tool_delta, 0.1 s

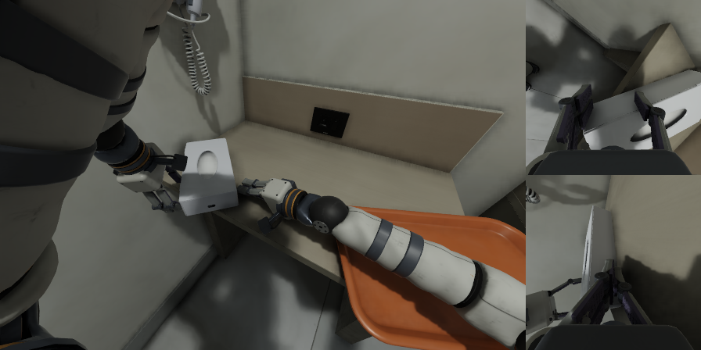R -47 335 340, -73 30 62, 39 92 2, 0. L -221 322 307, 6 94 34, -8 -34 94, 69. Camera 359, 0 65 76, 100 0 0

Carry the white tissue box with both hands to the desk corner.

R491495507501499500500 L490500503500498500499
